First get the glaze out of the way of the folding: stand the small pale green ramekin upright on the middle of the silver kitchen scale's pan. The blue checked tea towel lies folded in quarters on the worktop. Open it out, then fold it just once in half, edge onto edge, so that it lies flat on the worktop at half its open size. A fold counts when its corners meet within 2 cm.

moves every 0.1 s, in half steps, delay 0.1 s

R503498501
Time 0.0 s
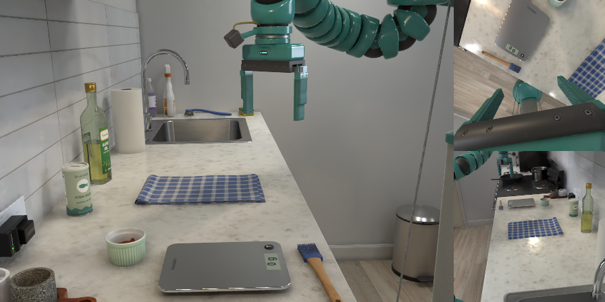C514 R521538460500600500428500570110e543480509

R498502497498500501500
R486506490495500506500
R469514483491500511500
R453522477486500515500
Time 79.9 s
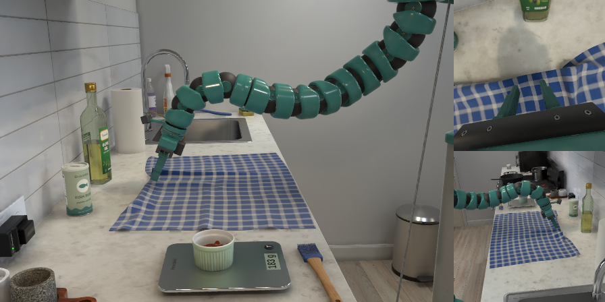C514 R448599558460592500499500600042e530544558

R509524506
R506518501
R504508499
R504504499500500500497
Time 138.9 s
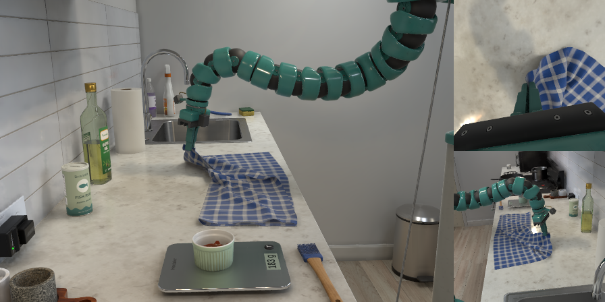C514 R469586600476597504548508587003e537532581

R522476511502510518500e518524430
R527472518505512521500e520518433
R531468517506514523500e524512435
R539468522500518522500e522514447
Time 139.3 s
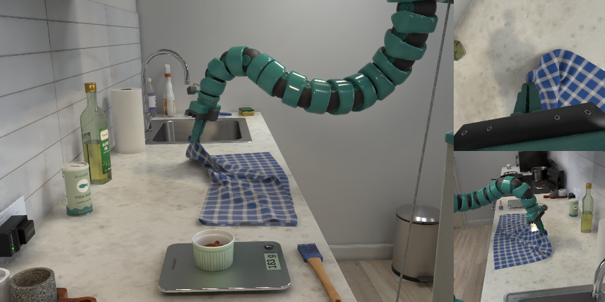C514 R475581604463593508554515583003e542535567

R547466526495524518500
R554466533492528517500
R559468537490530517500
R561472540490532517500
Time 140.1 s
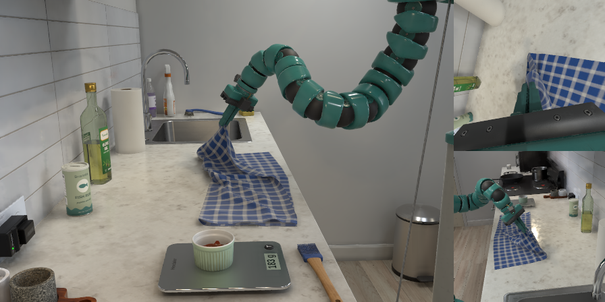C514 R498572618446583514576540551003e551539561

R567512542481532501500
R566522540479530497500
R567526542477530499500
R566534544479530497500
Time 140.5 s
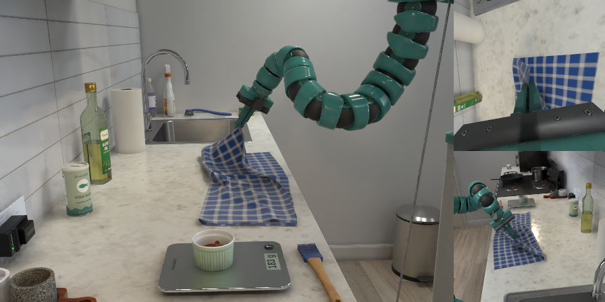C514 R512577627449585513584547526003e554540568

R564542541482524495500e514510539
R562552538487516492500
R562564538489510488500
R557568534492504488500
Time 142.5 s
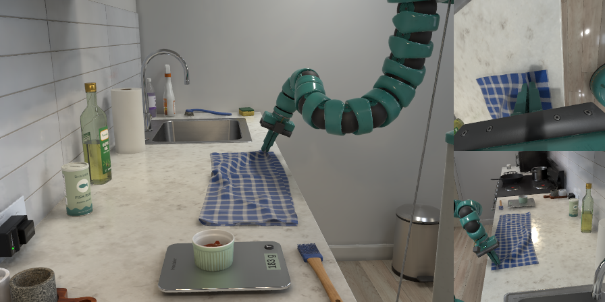C514 R531600639459591508591540509003e562552580

R502494499
R502494499500500500537
R502494499
hold
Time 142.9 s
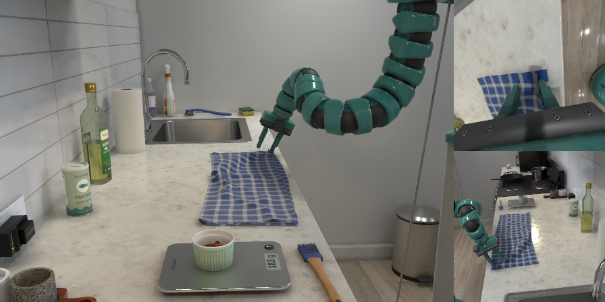C514 R531599639459591508591540509040e561551580

hold
R504498499
R511494502
R521490505
R532482507e503490512
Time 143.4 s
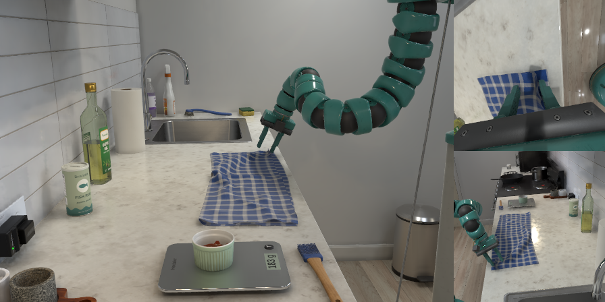C514 R533599640459591508591540509040e562551581

R537474509e499474513
R527458508e488452511
R506446508502500499500e479444505
R463456513513498494500e471472496
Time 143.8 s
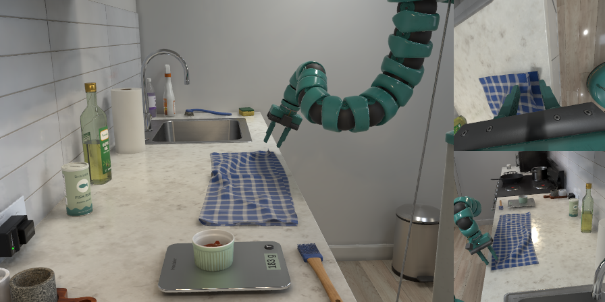C514 R538592641459591509591540509040e560543583

R426476519523496487500e466504489
R405488521526494485500e467524491
R398488521524494486510e464520500
R396484522516494492500
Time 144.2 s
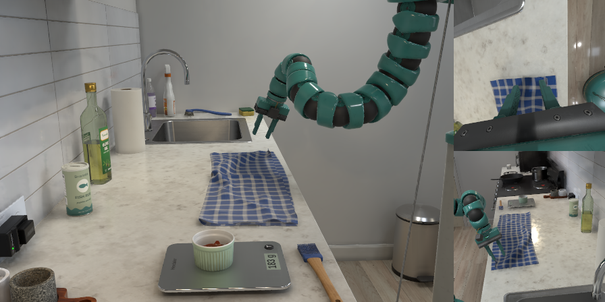C514 R523587646467592521594530517040e553545582

R398480521505496497518
R405474521498496501500
R419474519498496501513
R441482513
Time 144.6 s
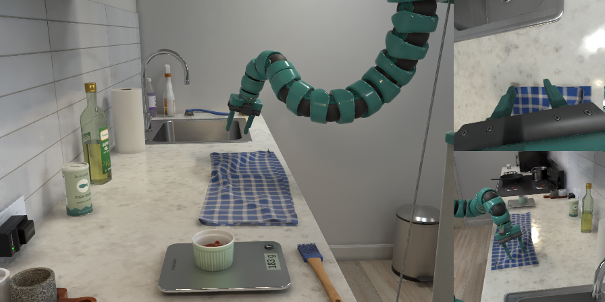C514 R502583651470593523594525521060e547541592

R464486508
R484494501
hold
hold
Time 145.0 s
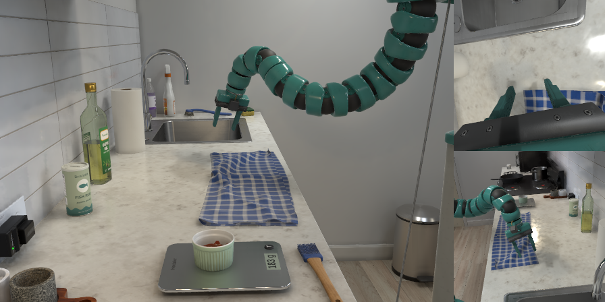C514 R495581652470593522594525522060e546539595

R502498499498500501500
hold
hold
R503494498
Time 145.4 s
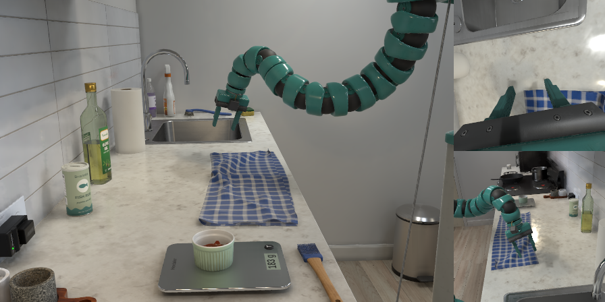C514 R495581652469593522594526521060e546539596

R503482498e501484502
R502466499e501468504
R503458501e500460507
R503466501e501470504
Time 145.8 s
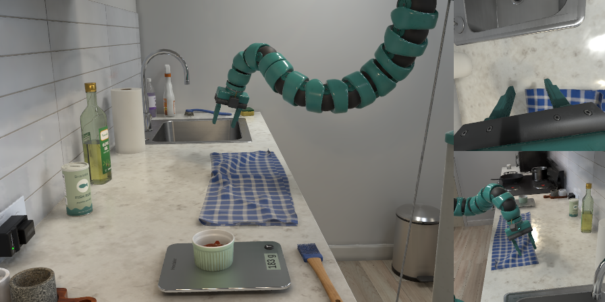C514 R495576652469593522594526522060e546533595

R502486499e500484507
Re500494507
Re502496503
hold
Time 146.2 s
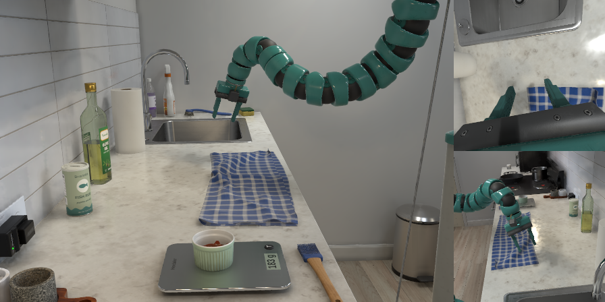C514 R495573652470593522594526521060e546531596

R502498499
hold
R504498495
R504504485499500498500
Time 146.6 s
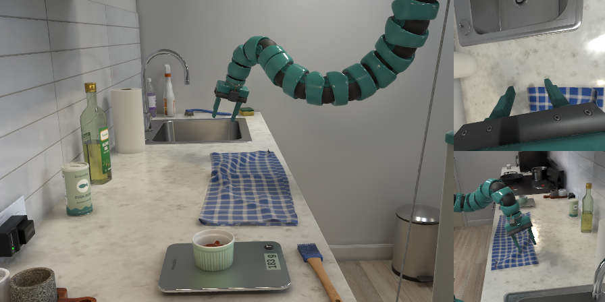C514 R495573652469593522594526521060e546531596

R506510469497502495505
R509520446493504490500
R511528424489508488510
R513536409488508486500
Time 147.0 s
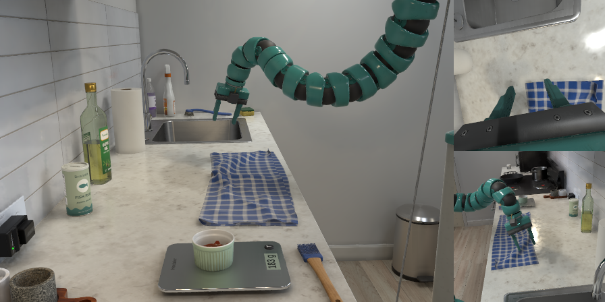C514 R496577644474595519596522519060e545533588

R513538402489508483514
R515538398489508483500
R515538401487510485505
R515538401486510483500
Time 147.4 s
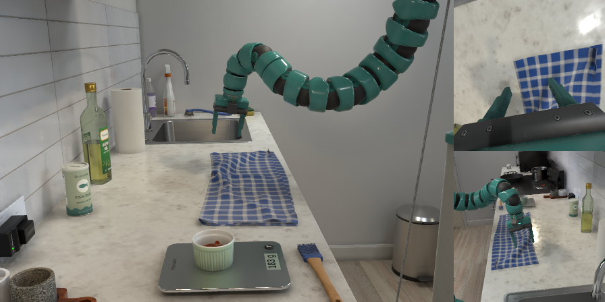C514 R499585624485598512598513511080e543536575

R516536402486508483505
R515536405487508485500
R515534415488508486500
R510532440492506488500
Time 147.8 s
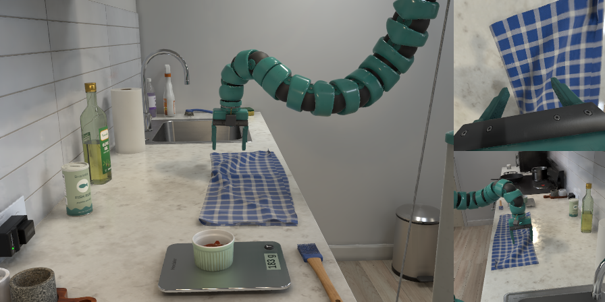C514 R501593604497600503600503503085e543538565

R506530467
R505530487
R504528495498500501503
R502524499e503506512
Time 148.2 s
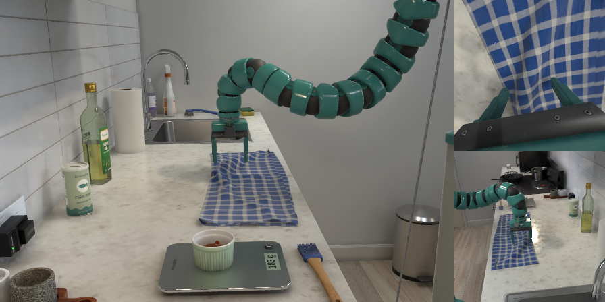C514 R502600597501600501600499502085e545542564

R503518501
R503508498
R503502501500500500497
R503502501
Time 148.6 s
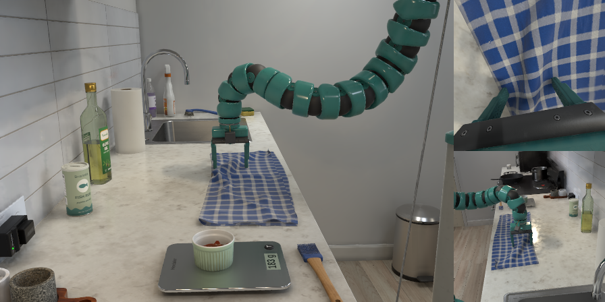C514 R502603597501600500600499502088e545542564

hold
R503502501500500500496
hold
R504502499499500498503
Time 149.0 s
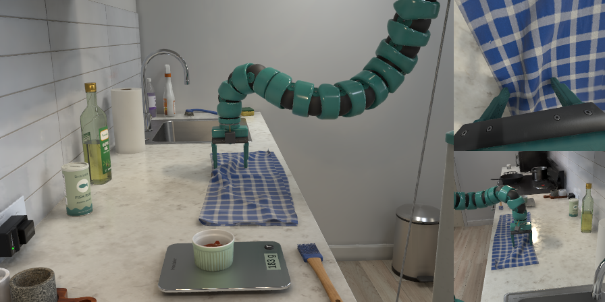C514 R501603597500600500600500502084e545542564

hold
hold
R501502502502500499508
R498502501502500499514
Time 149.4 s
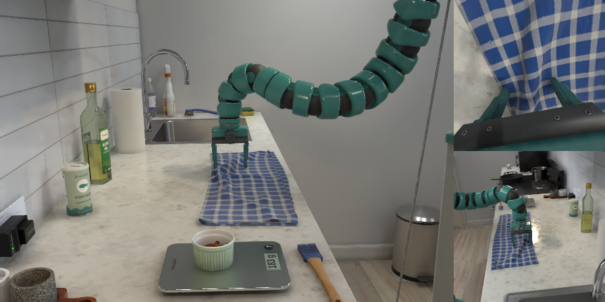C514 R501603597501600500600499501090e545542564

R496502501
R496502501500500500507
R496502501
R496502501499500498506
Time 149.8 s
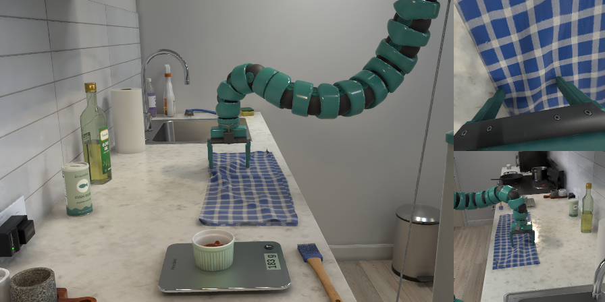C514 R500603597500600500600500502104e545542565

R496502501
R496502501
hold
R500498500
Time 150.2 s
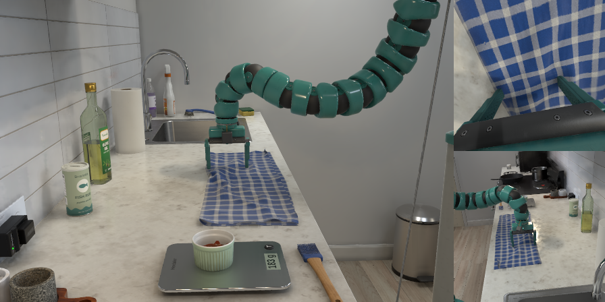C514 R499603597500600500600500501110e544542566

R502488499
R504474502
R510460515503500505500
R518454534505500511500
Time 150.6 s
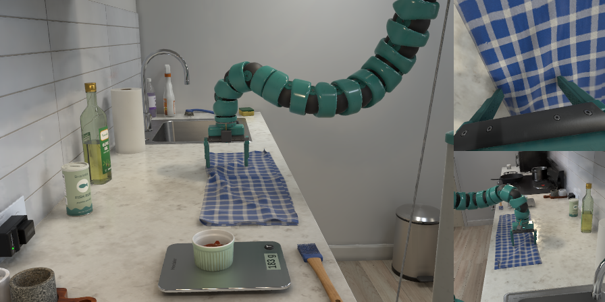C514 R499600598501600500600499502110e544540565

R531464564510500518500
R542478587513500523500e527508501
R553490599514500527500e538514510
R559494600513500523462
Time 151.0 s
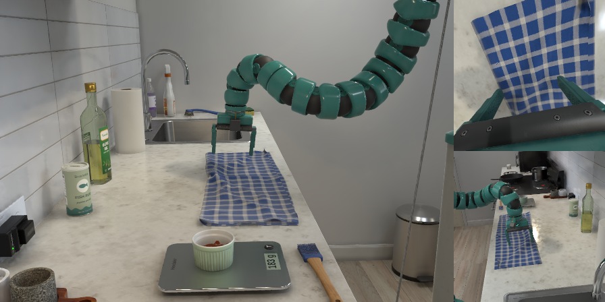C514 R505594611486599507599514502110e549540565

R565500596505500504500
R569506591493500483460
R571512583486500473500e493494607
R567510573486502473460e497480599
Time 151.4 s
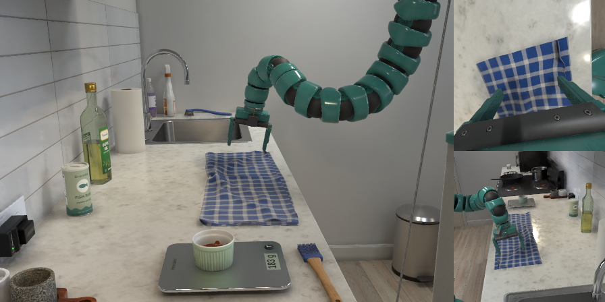C514 R519595631488599507599512502094e551542581

R551506547489500481460e501478569
R535502530494500487465e504486548
R516500513497500495500
hold
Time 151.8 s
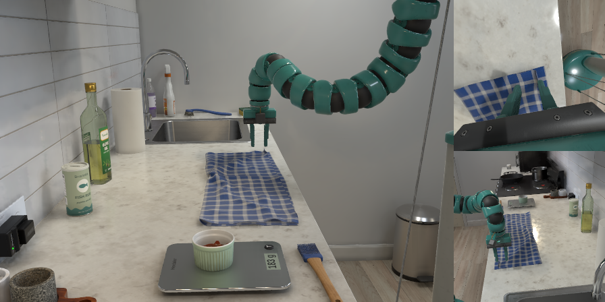C514 R528596640500600500600500502030e551539591

hold
hold
R493498497
R486500497500500500495
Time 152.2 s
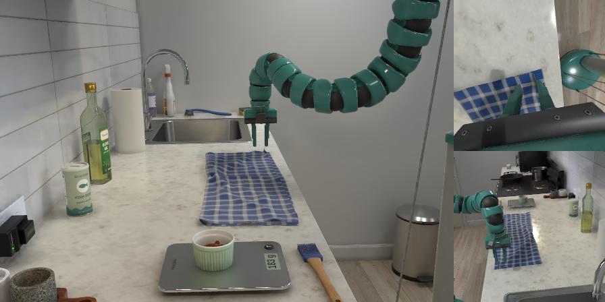C514 R528596640500600500600500501030e551539591

R480506499
R480514499
R487520499500500500500
R496524498
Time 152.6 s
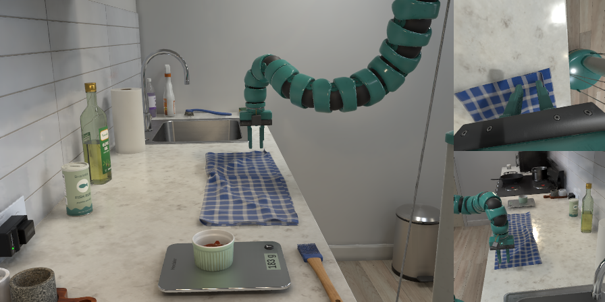C514 R523599640501600500600499501025e551540593

R502524499
R502520499
hold
R502502499
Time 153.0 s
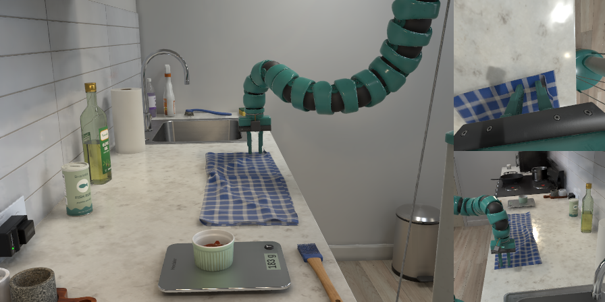C514 R523603640501600500600499501025e552542594

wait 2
R504502499500500500509
R509502499500500500517
R512502499
R513502498500500500526
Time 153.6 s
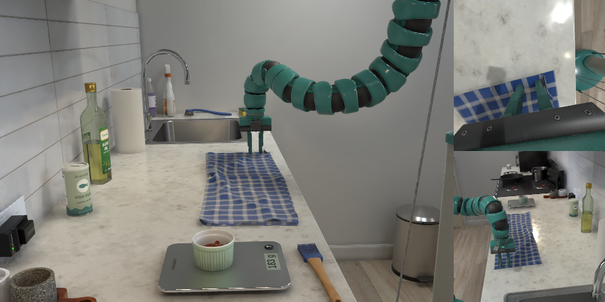C514 R524603640501600500600499501025e552543593

R514502500
R513502498500500500516
R513502498
R513502498
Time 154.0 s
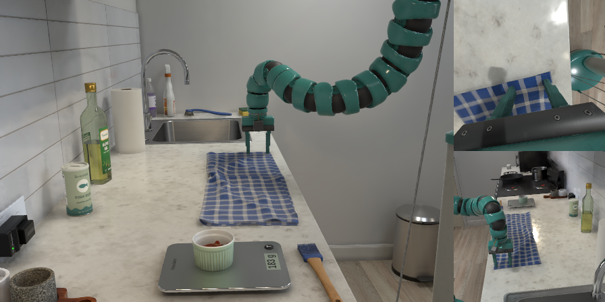C514 R526603640500600500600500501058e553543592

hold
R506500498
R503490498
R501478497500500500503
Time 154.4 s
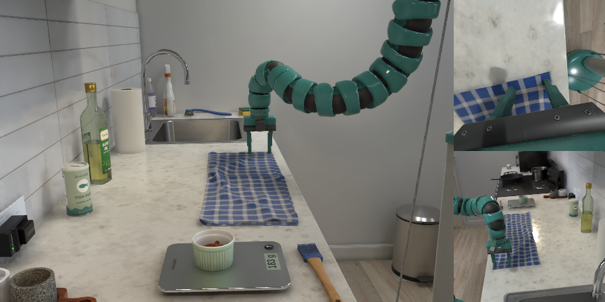C514 R527603640500600500600500501058e553543592

R493460500
R479452502501500502508
R445458508506500508500
R414470515510500515506
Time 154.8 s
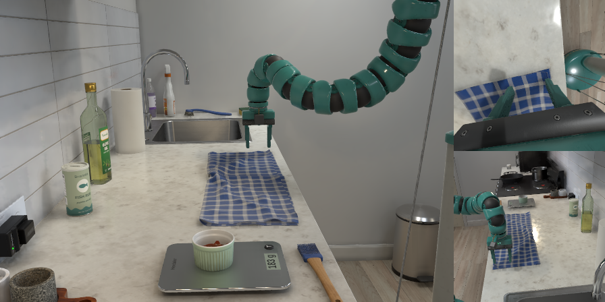C514 R524595641499600501600501501067e550538593

R397476519510500518500
R396480518510500518506
R400480517511500519500
R411484512510498518500
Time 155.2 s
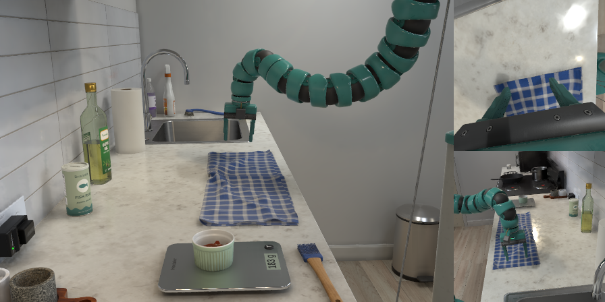C514 R503591645489599508599511502079e547535600

R435488511507500514500
R461490507504500509500
R485496503502500506500
R496496501
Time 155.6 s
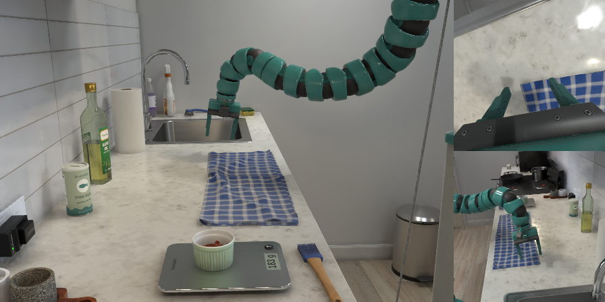C514 R491589647482598512598518503079e546533604

hold
R502498499
hold
R507502496499500498505
R514506485498500497500
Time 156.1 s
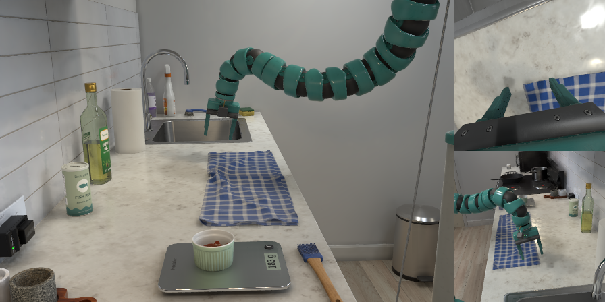C514 R490589647481597512598519503079e546533604

R526512468494500492517
R541522446492498484500
R550528432488498479511
R556530426487498477500
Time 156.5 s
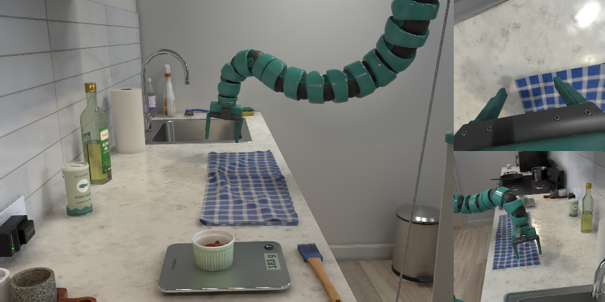C514 R496593639488599507599511503105e545536596

R547530437489500481503
R533532456493500486500
R517530479496500493500
R510530493
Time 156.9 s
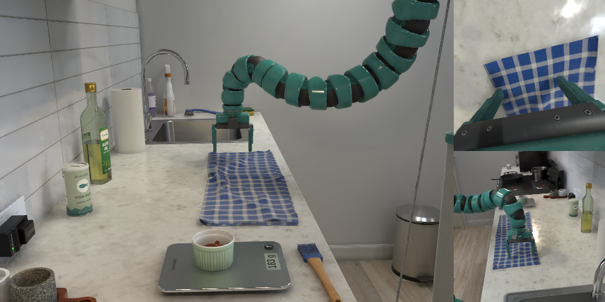C514 R504600628500600501600500503110e545540590

R503522505
R500510514500502500500
R500502522
R500502524500504500500e503494537
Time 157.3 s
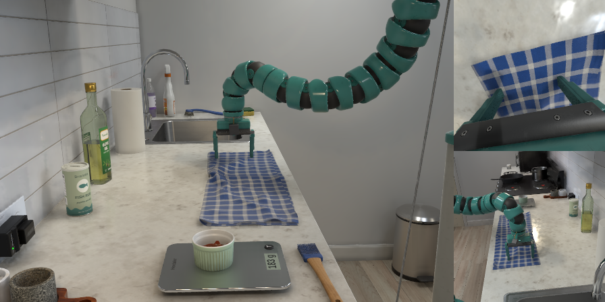C514 R504603629500600500600500502110e546541594

R502502521e506492530
hold
R506502501
hold
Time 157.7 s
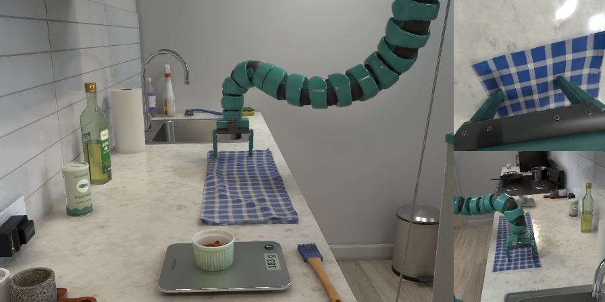C514 R504603632500600500600500500110e546540597

hold
R504492499
R503480501
R498462504501500502500
R491446511503500505500
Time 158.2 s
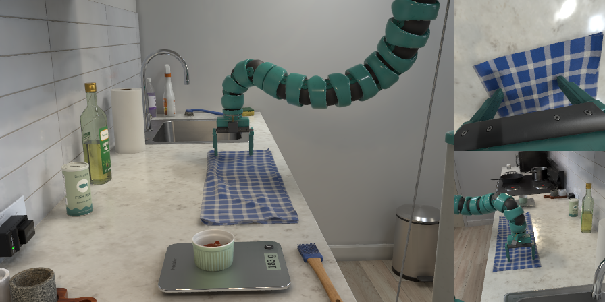C514 R504601633500600500600500500110e546538597

R473436528509498513500
R455432545513498520500
R447430553516498523500
R446432556514498524500
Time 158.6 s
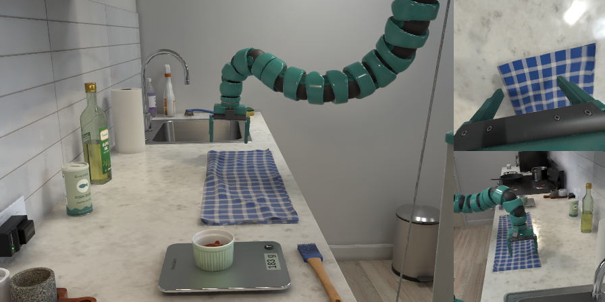C514 R497588640490599507599510501110e544532600

R453438551513498523500e503470539
R458446545513498520500
R471458532510498515500
R482474517505498511500
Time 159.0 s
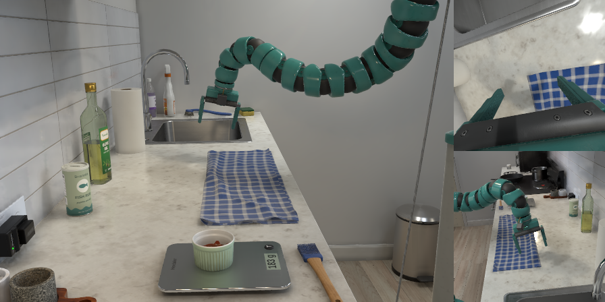C514 R487576650476596516597524505110e544527606

R493488507
hold
hold
R502498499
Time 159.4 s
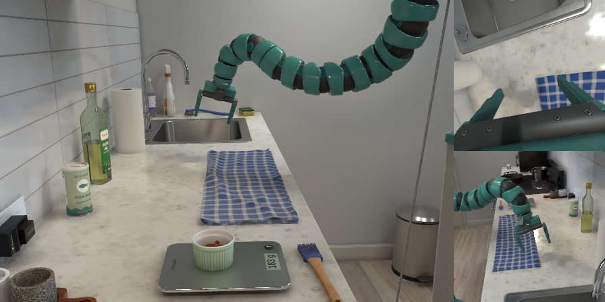C514 R485574652473595517596527505110e545526606

hold
hold
hold
hold
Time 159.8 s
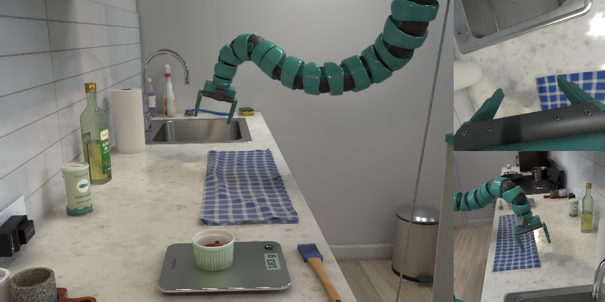C514 R485574652473595517596527505110e544526606

hold
hold
hold
hold
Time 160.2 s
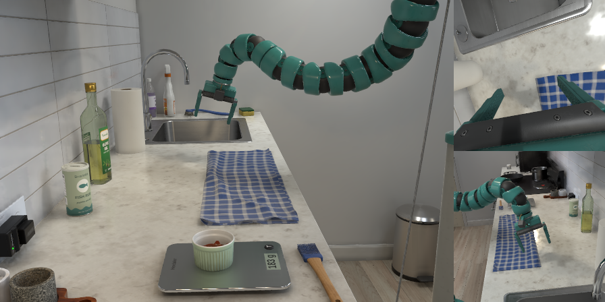C514 R485574652473595517596527505110e544526606

done
